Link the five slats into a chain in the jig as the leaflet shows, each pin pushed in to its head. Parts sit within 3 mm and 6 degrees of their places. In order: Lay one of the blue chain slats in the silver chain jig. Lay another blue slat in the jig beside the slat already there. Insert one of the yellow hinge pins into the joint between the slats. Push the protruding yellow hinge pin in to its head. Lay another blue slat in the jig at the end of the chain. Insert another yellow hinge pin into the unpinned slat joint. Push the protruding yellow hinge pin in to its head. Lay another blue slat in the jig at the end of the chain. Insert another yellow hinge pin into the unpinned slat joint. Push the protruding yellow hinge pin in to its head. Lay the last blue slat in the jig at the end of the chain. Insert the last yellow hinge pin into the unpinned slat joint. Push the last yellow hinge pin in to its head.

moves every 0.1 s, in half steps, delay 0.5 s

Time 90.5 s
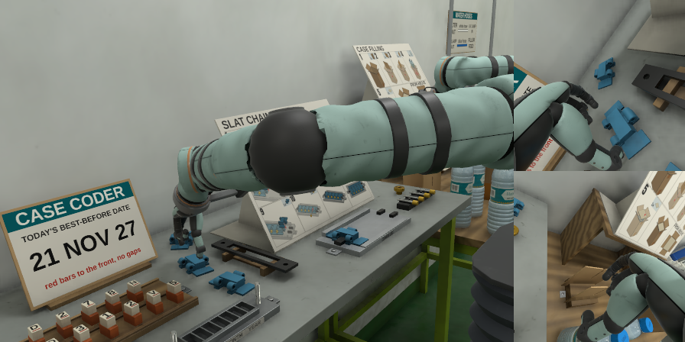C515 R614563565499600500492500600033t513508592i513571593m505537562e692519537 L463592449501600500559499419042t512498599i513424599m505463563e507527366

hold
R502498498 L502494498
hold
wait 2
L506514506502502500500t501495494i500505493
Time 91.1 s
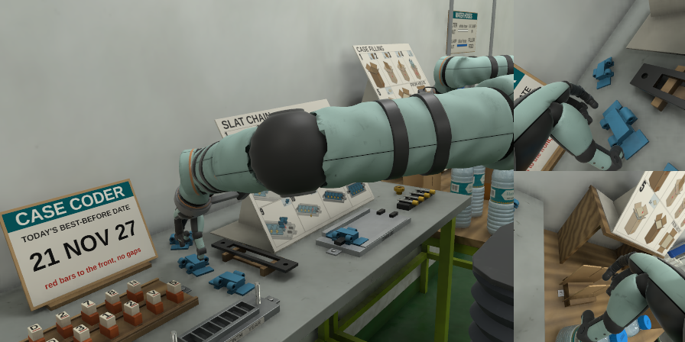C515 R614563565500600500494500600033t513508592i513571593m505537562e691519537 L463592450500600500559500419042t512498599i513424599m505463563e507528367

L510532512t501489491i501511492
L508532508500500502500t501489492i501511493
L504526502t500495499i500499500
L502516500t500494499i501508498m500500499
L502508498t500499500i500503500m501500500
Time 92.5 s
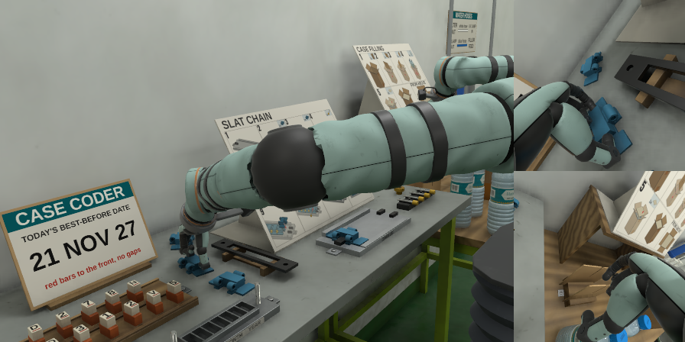C515 R614563565500600500493500600033t513508592i513571593m505537562e691519537 L464600451500600500558500419023t513485591i513436591m505463561e508533369

L522432492500498500500t500490497i502510497
L540422481t500492498i501508498m500500498
L562428471500496498500t500493498i501507498m500500498
L578442465500494498500t500494498m500499498
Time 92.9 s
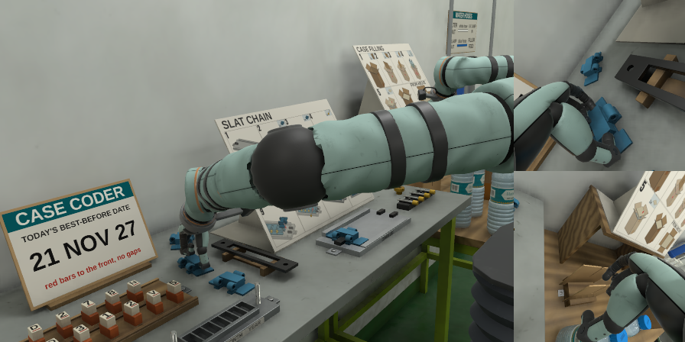C515 R614563565500600500493500600033t513508592i513571593m505537562e691519537 L464600451500600500558500419023t514485591i513436591m505463557e508533369

L583448463500494498500t501491498i501509498
L588454465500494498500t501490498i501510497
L594462475500494498500
L596470491498494498500
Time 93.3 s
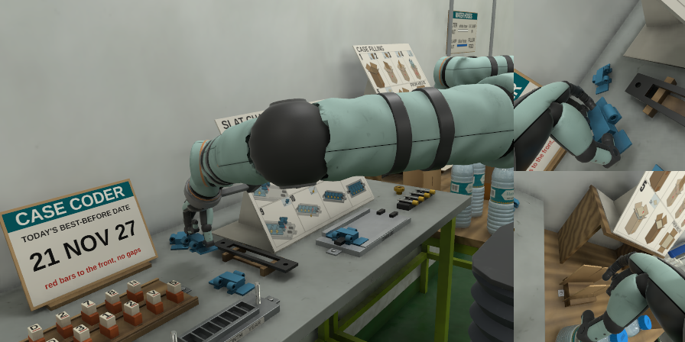C515 R614563565500600500493500600033t513508592i513571593m505537562e691519537 L468586449499600500559501420023t513485591i514436591m505463555e508524363

L596486515498494498500
L593500537500494498500
L587512553500494498500e473520576
L581518561
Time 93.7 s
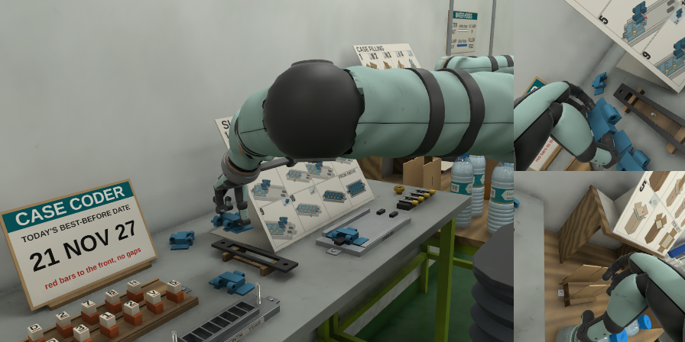C515 R614563565500600500493500600033t513508592i513571593m505537562e691519537 L486575442499600501563501423024t513485591i513436591m505462553e512515351

L579520563500496500500
L579520561500494500500
L579518563500494500500
L579520563500494500500
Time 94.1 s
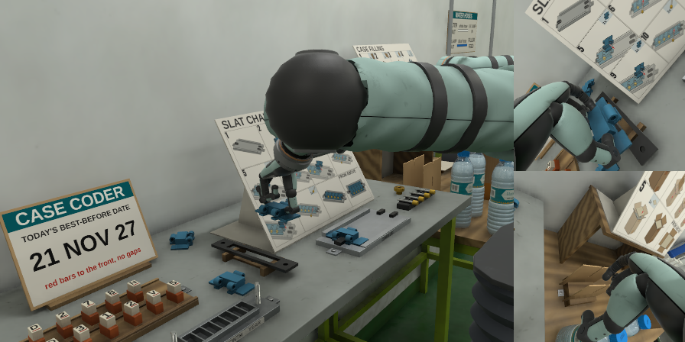C515 R614563565500600500493500600033t513508592i513571593m505537562e691520537 L507572445500600501567501426024t513485591i513436591m505462553e511514354

L577520561
L577522561500496500500e524520612
L573530557500494500500
L563536549502496500500
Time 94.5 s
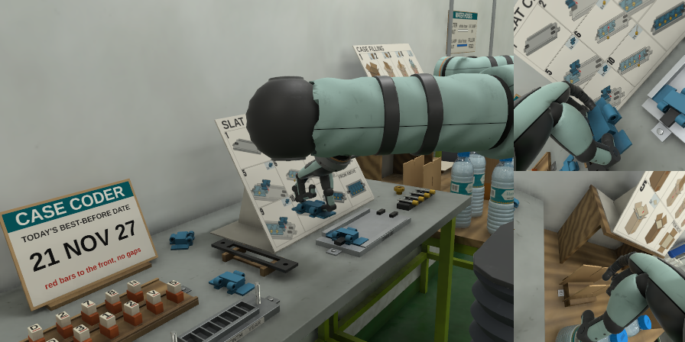C515 R614563565500600500493500600033t513508592i513571593m505537562e691519537 L524577459500600500570500429024t513485591i513436591m505462553e506521376

L538540529
L516540508
L504524498
hold
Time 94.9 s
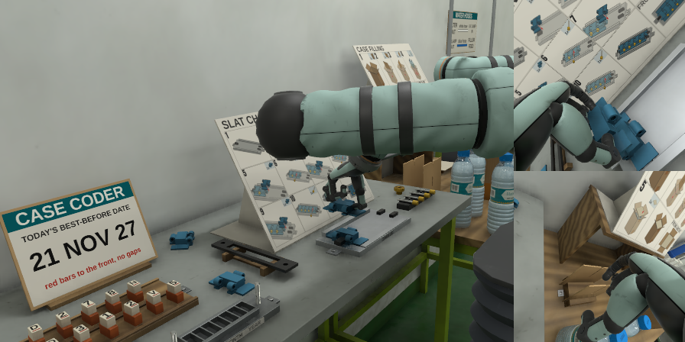C515 R614563565500600500493500600033t513508592i513571593m505537562e691519537 L542583473500600500573500432024t513485591i513436591m505462553e510526402

hold
hold
L500496498500498500500
hold
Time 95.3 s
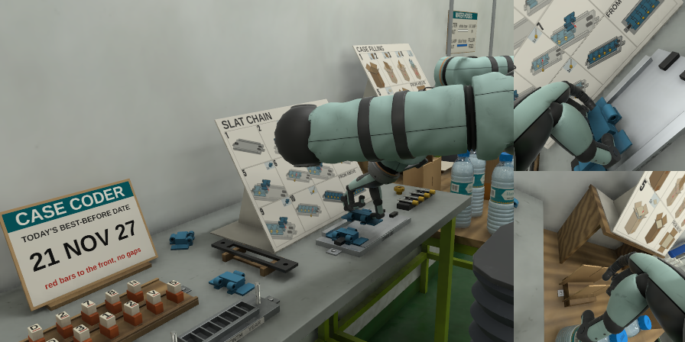C515 R614563565500600500493500600033t513508592i513571593m505537562e691519537 L551592481499600500574500433024t513485591i513436591m505462553e515533414

L500500494
L498504492502498498500
L496508494
L496510496
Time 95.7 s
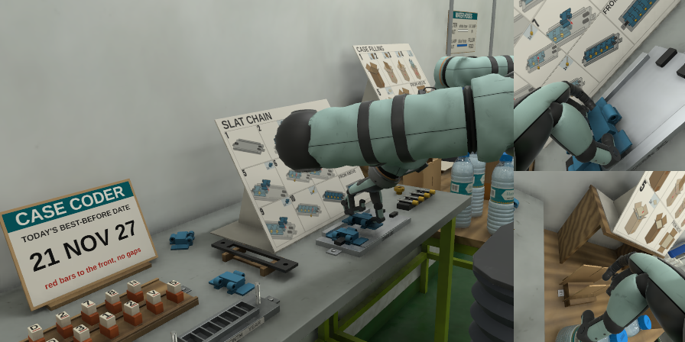C515 R614563565500600500493500600033t513508592i513571593m505537562e691519537 L551593481500600500574500433024t513485591i513436591m505462553e515534414

L496508498
L496504500
L496502498
L498502496
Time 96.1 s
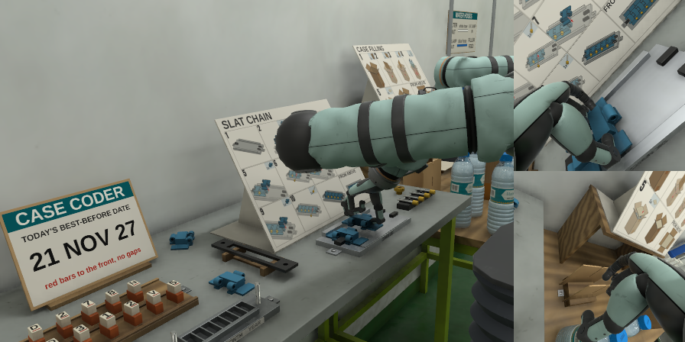C515 R614563565500600500493500600033t513508592i513571593m505537562e691519537 L551594481500600501575500434024t513485591i513436591m505462553e515535414

L498502496
L498500494
L498498492
L502498492
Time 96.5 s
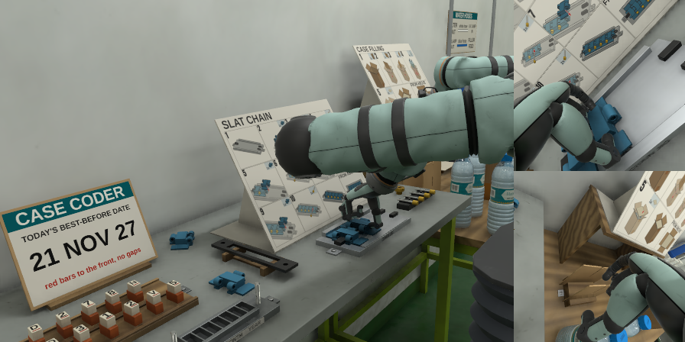C515 R614563565500600500493500600033t513508592i513571593m505537562e691519537 L550596481501600501575500434024t513486591i513436591m505462553e515536413

L500498494
L496498498
L494496496
L494496490
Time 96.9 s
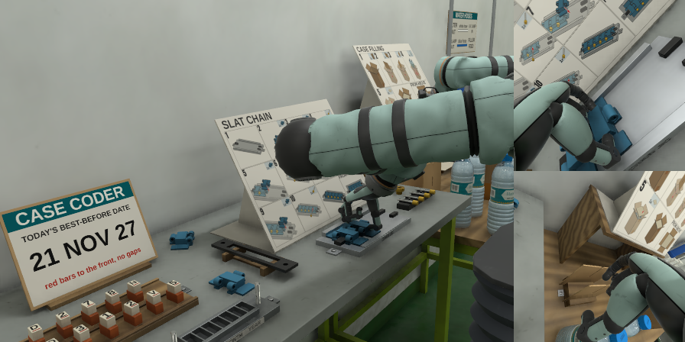C515 R614563565500600500493500600033t513508592i513571593m505537562e691519537 L549597480501600501575500434024t513486591i513436591m505462553e515537412

L492498488
L494498490
L496498492
hold
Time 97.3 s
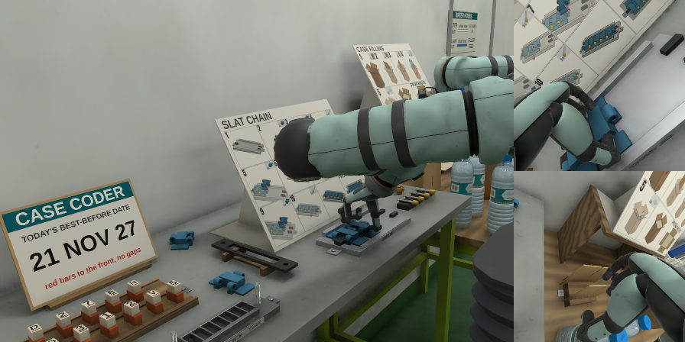C515 R614563565500600500493500600033t513508592i513571593m505537562e691519537 L549597480501600501575500434024t513486591i513436591m505462553e515537411

hold
hold
hold
R498498492498488498500t500503499i500497499 Lt500492498i501507498
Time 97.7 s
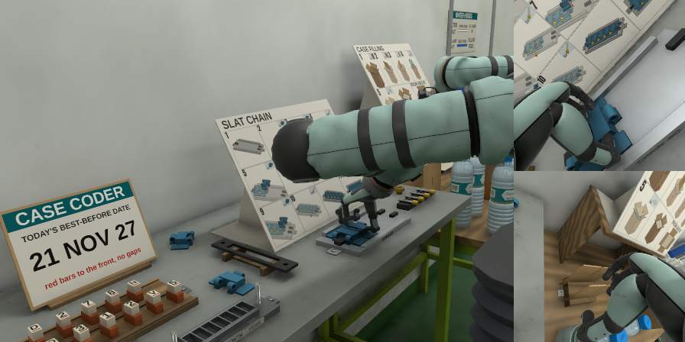C515 R614563565500600500493500600033t513508592i513571593m505537562e691519537 L547597478501600501575500434024t513486591i513436591m505462553e514537409

R498500488496474494500t501505499i501495499 L500500498t500497500i500503500
R496502482494458490500 Lt500501500i500499500
R494504478492446488500t500503499i500497499
R494506476492440486500t500502499i500498499 L500498498t500502500i500498500
R494506474494438484500t500507498i501494498m500500498e506510498 L500494498t499503500i500498500
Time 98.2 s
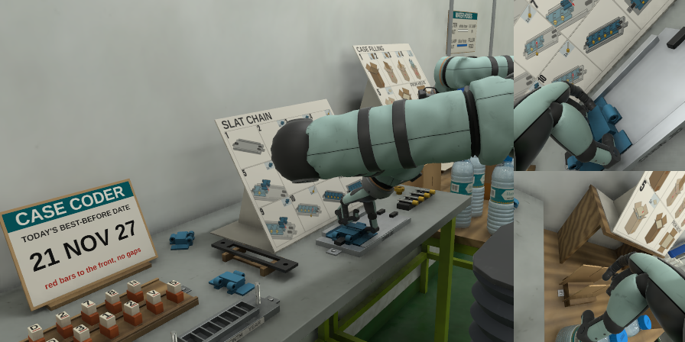C515 R614563565500600500492500600033t513508592i513571593m505537562e691519537 L547597478501600501575500434024t513486591i513436591m505462553e513537409

R494504474496436484500t500501500i500498500m499500500e502514500 L500478498t499506502i499495501m500500501
R494504472496436484500t500505499i501494499m500500498e498516502 L498460496m500501505
R494506472498436484500t500498501i499502501m500500501 L488442486500506500500t500503501m500502506
R494506472500436486500 L476432472500512500500m500501506
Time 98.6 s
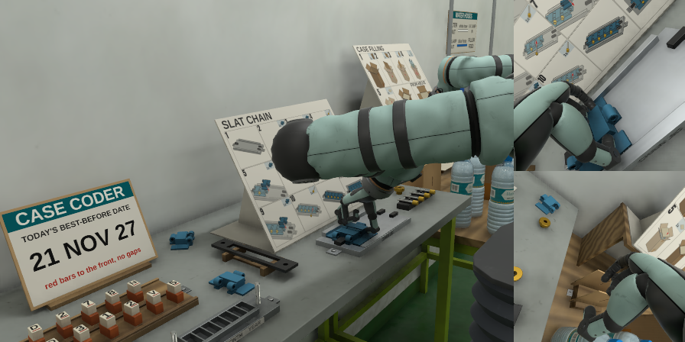C515 R613565561509600496459507591026t513513591i513566591m505537562e694519536 L547597478501600501575500434026t513487591i513435591m505462553e514537409

R494504472500436488500 L455438459500518500500m500500505
R494504474500436488500t500498500 L441450445500522500500
R492506476496438490500 L435460439500526500500
R492506478494438490500 L431464439498528500500m500500501
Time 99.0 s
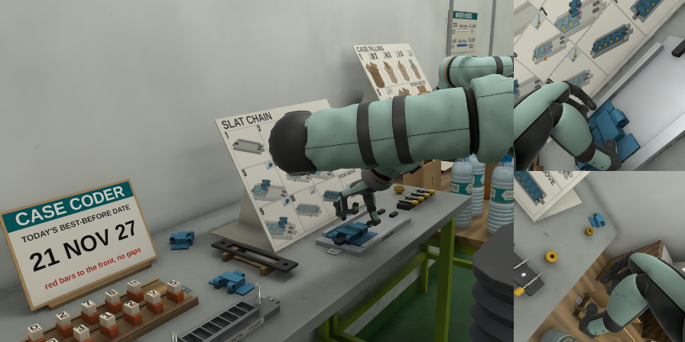C515 R612567556523597501422518560019t513517590i514561590m505537561e695521535 L546591477501600501575500434033t512492592i513430592m505463555e513534409

R494504482492438490500 L431464439498526500500m500500501
R494504484490438490500 L433464439500526500500
R492506482492438490500 L433466439500528502500
R492506482494440488500 L433466439500528502500
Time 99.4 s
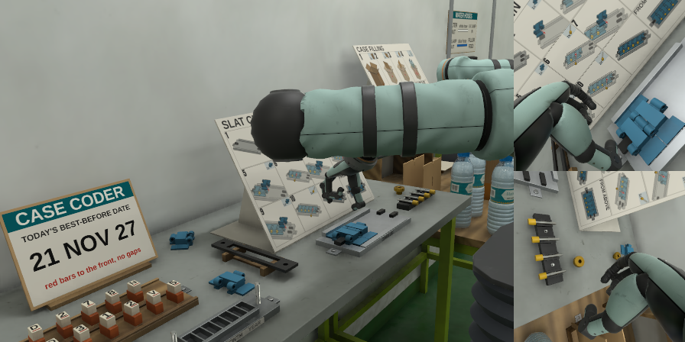C515 R611569551528595513405526516023t513515591i513564591m505537562e694524536 L536579468501600501564500423034t512492592i512430592m505463561e507525392

R492504482494440486500 L435466441500526500500
R492504482496438486500 L439468445498524500500
R492506482496438486500e452520511 L451474457498520500500
R492506482496440488500e452518509 L466480470500516500500
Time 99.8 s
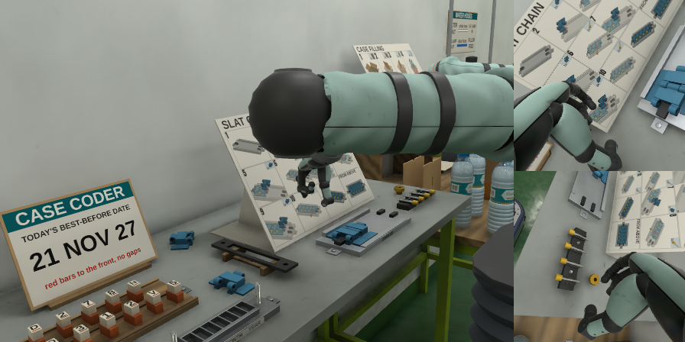C515 R609571547527594521411532468024t513514591i513564591m505537562e689529538 L520571454500600501546500411034t512492592i512430592m505463562e508517365

R492504484496440490500e454512507 L482488484
R494504484496438490500
R494506482494438490500
R492504482490440490500
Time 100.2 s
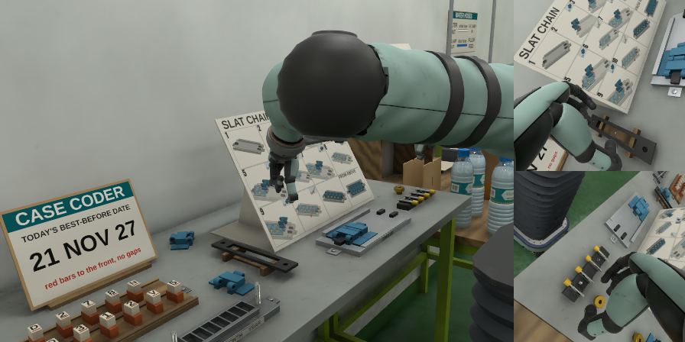C515 R607572544524592529440538430024t513514591i513564591m505537562e680533540 L506565442500600500529500404034t512492592i512430592m505463562e515510348

R490504484488442490500
R490504484488440488500e452486505
R490504484488440486500e450468505
R490504484490442486500e450458503
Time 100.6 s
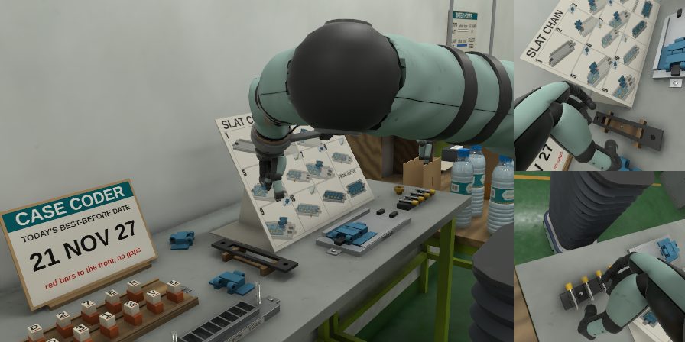C515 R604574541517592535477539411024t513514591i513564591m505537562e671536542 L503563439500600500524500403034t512492592i512430592m505463562e517508344

R490504482492442486500e448458501
R490504482494440484500e444460497
R490504484496440484500e440462493
R490504482494440484500e444462491
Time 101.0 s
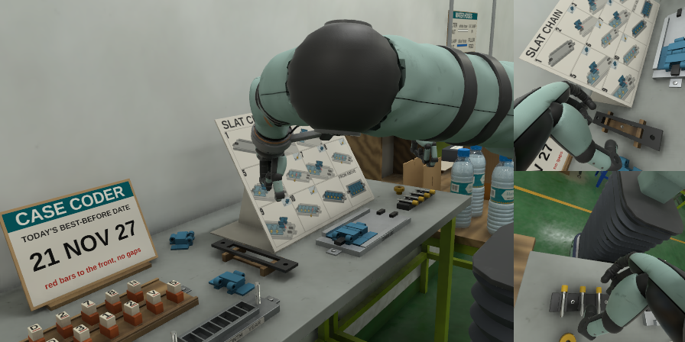C515 R601576537508594532530529409024t513514591i513564591m505537562e661534543 L503563439500600500524500403034t512492592i512429592m505463562e517508344

R492504482494440484500e448466489
R494504482494440486500e452468487
R494504482490440486500e454472485
R496504482488440486500e460474485
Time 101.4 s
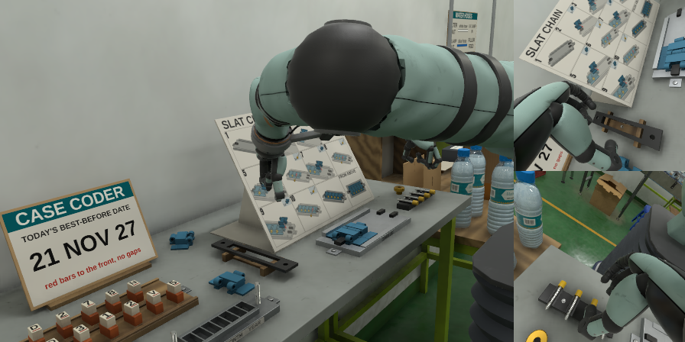C515 R598577533505595529571517432024t513514591i513564591m505537562e650525543 L503563439500600500524500403034t512492592i512430592m505463562e517508344

R496504484488442484500e460474483
R496506482486442482500e458478481
R496506482488442480500e458478479
R498506482490442480500e458480477
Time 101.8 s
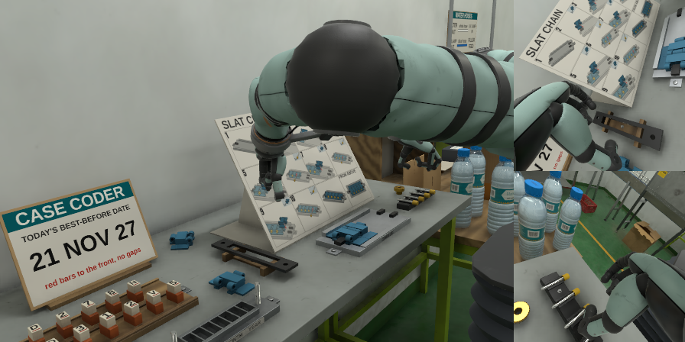C515 R596579529503597526596504471024t513514591i513564591m505537562e639517541 L503563439500600500524500403034t512492592i512429592m505463562e517508344

R498506480492440478500e460484477
R496508480496440478500e458490475
R496516480498444478500e458500475
R498528482500448480500e462518479
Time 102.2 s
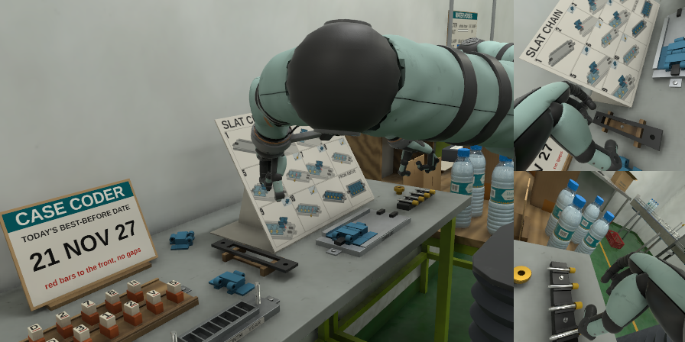C515 R595581526506598519599492511024t513514591i513564591m505537562e630511537 L503563439500600500524500403034t512492592i512429592m505463562e517508344

R500540488502464488500
R502542494500484494500
R502526498
L504496500
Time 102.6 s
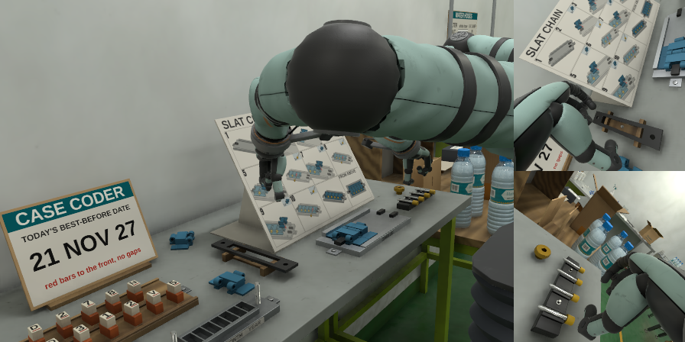C515 R594584521516597518577477559024t513514591i513564591m505537562e621507532 L503563439500600500524500403034t512492592i512429592m505463562e517508344

R502498500500500502500
hold
hold
hold
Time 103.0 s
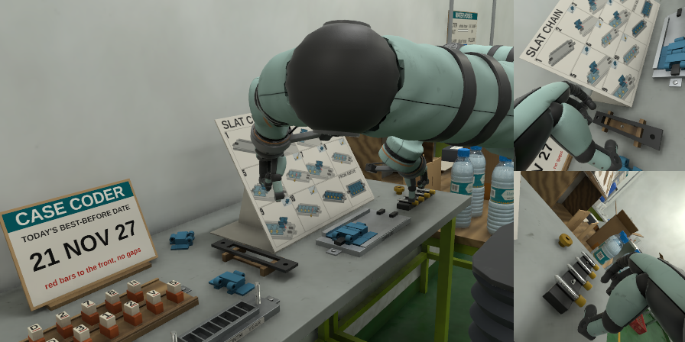C515 R593592519520595522559470575024t513514591i513564591m505537562e615513528 L503563439500600500524500403034t512492592i512429592m505463562e517508344

R504498502
hold
hold
hold
R504508504t501505500i501495500
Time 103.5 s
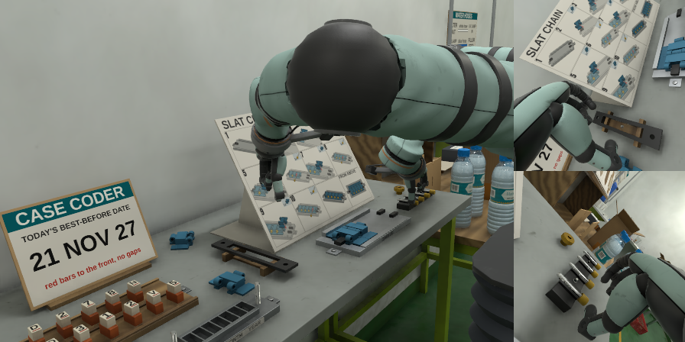C515 R593593519520595522560470575024t513514591i513564591m505537562e615514528 L503563439500600500524500403034t512492592i512429592m505463562e517508344

R504518506
R502522504i501495500
R502520500t500502500i500495500
R502512500i500495500
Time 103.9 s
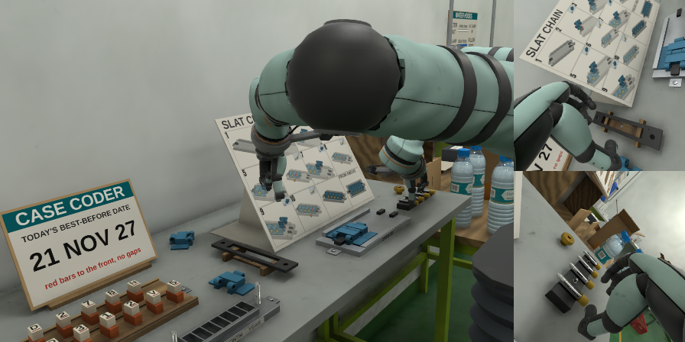C515 R593593519520596522560470575024t513514591i513564591m505537562e615514529 L503563439500600500524500403034t512492592i512429592m505463562e517508344

R502506500t500502500i500495500
Rt500503500i500495500
R504498500t500504500i500495500
Rt501504500i501495500
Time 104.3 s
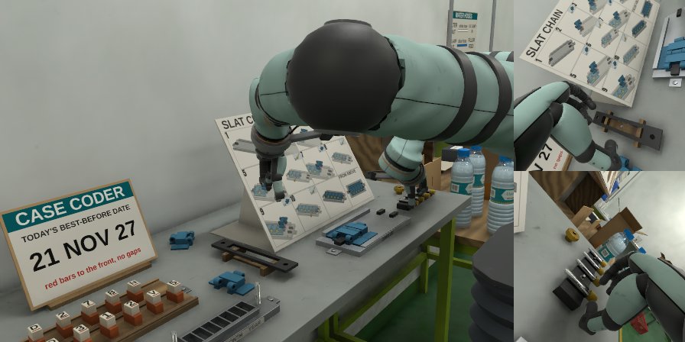C515 R594597520520595522560470575017t514518591i514559591m505537562e615517529 L503563439500600500524500403034t512492592i512430592m505463562e517508344

Rt501504500i501495500
Rt501504500i501495500
Rt500503500i500495500
Rt500503500i500495500
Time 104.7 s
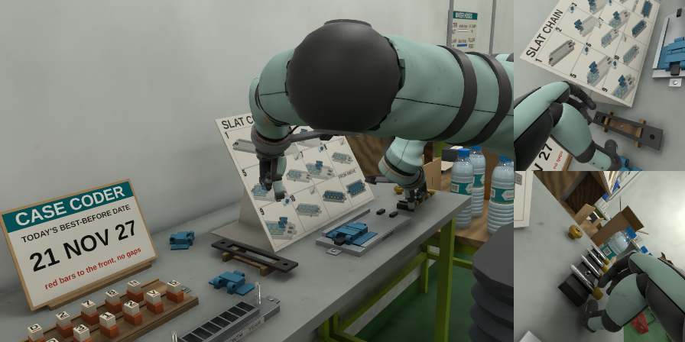C515 R593599520520595522560470575011t514521591i515554592m505537562e615519529 L503563439500600500524500403034t512492592i512429592m505463562e517508344

Rt500500499i500499499
Rt500502498i501497497m500500499
Rt500505497i501495496m500500497
R502494500
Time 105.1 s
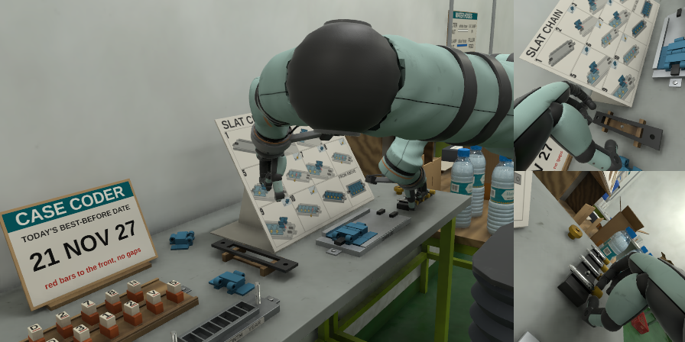C515 R594599520520596522560470575004t515525591i516548592m505537562e615519529 L503563439500600500524500403034t512492592i512430592m505463562e517508344

R502476498t500506498i501494498m500500497
R500456494m500500497
R486444474498500502500t501506498
R473442450494500504500m500500497
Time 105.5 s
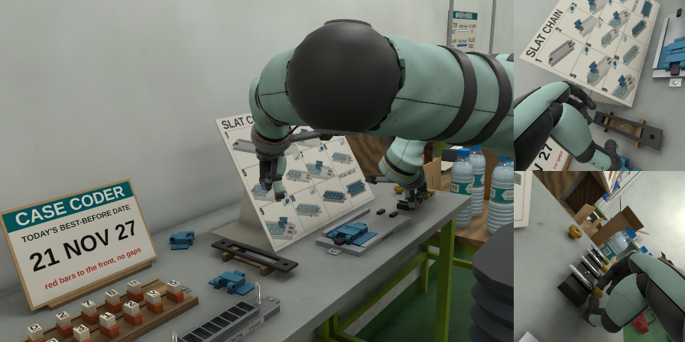C515 R594599520520596522560470575003t515525590i516547591m505537562e615519529 L503563439500600500524500403034t512492592i512429592m505463562e517508344

R465446434492500506500
R459454427492500506500
R457460423490500508500m500500498
R459464423490500508500
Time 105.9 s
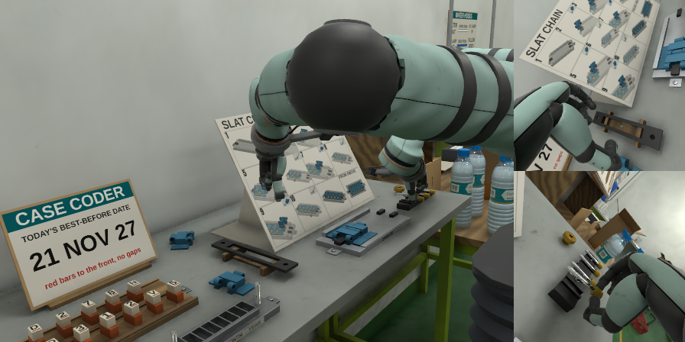C515 R593592519519596522560471575002t514526590i516546591m505537558e615515529 L503563439500600500524500403034t512492592i512429592m505463562e517508344

R459478421490502508500
R457492419490502508500m500501498
R455508421490502508500e459526453
R455522421490504508500e461540455
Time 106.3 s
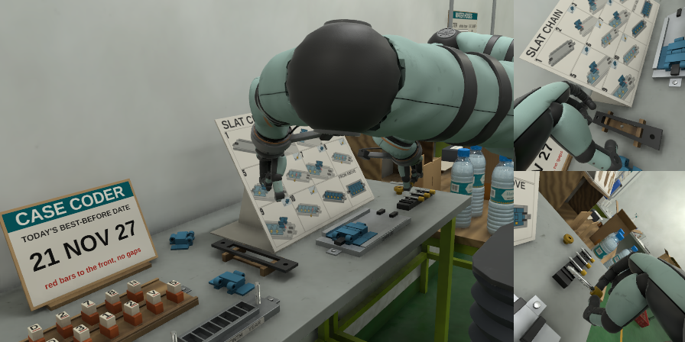C515 R584582503514598517561478576002t515526590i516546592m505537556e608505521 L503563439500600500524500403034t512492592i512430592m505463562e517508344

R457532425490504510500
R459538427490504510500
R465546432492504508500
R469550442494502508500
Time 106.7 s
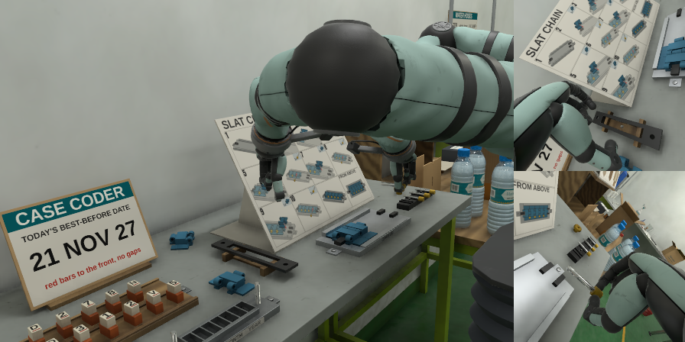C515 R573578485509599510562487577003t515526590i516546592m505537553e599502510 L503563439500600500524500403034t512492592i512430592m505463562e517508344

R482548466
R496542488496500504500
R502524498498500504500
hold
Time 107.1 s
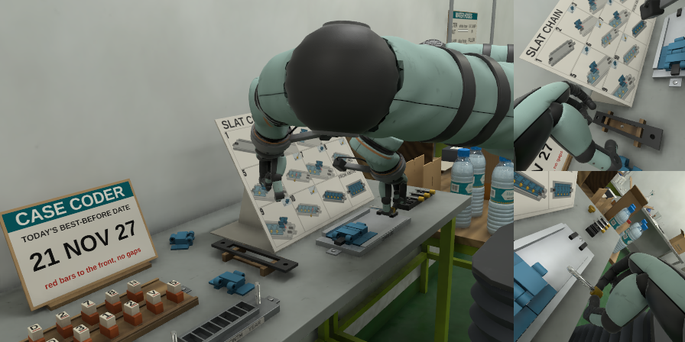C515 R563586468504600503566495575003t515526590i516546592m505538553e591511498 L503563439500600500524500403034t512492592i512430592m505463562e517508344

hold
R502498500
hold
R500500502500504502500
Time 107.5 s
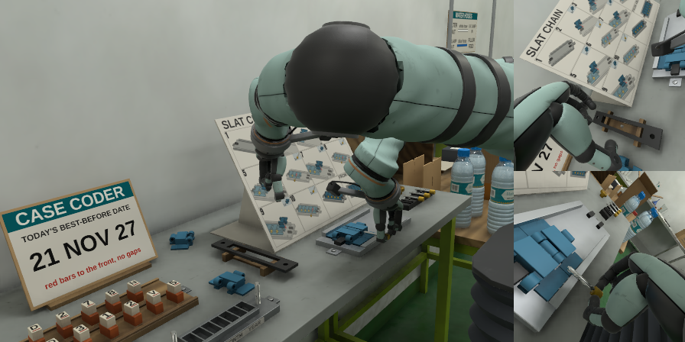C515 R559597461501600500566499575003t515526590i516546592m505538553e587522491 L503563439500600500524500403034t512492592i512429592m505463562e517508344

R498502506502506504500
R498502506502504502500
R500500504
R500496502
